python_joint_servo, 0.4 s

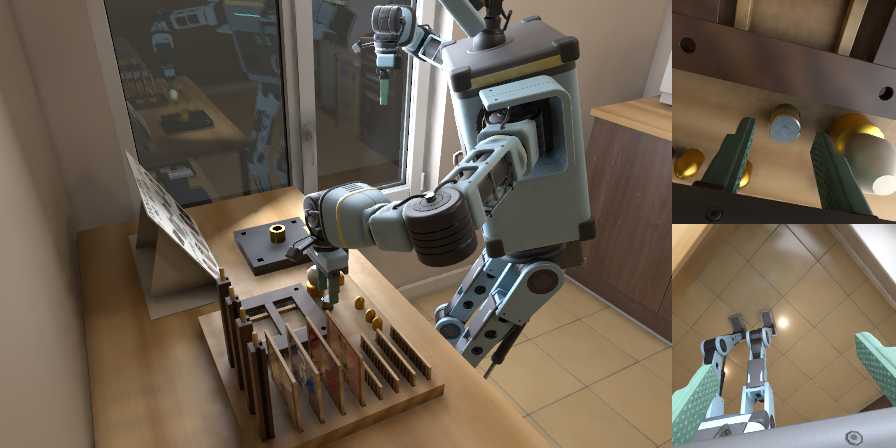R joints 113 67 -66 135 -66 108 -107, 300 -279 347, 0 0 -100, 0 -100 0, 110. L joints 92 65 -96 115 75 -76 84, 400 330 74, -1 1 -100, 54 -84 -1, 46. Torso joints 476. Base. Camera 278 1229 757, 10 -87 -49, -99 -11 -1
right.servo_j([1.981, 1.163, -1.154, 2.365, -1.151, 1.892, -1.860])
right.gripper.move(0.110)
left.servo_j([1.600, 1.138, -1.673, 2.003, 1.316, -1.320, 1.470])
left.gripper.move(0.046)
torso.move(0.476)
base.move(0.000, 0.000, 0.000)

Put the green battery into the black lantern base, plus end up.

right.servo_j([1.982, 1.163, -1.153, 2.364, -1.150, 1.893, -1.860])
left.servo_j([1.578, 1.122, -1.698, 1.976, 1.287, -1.276, 1.472])
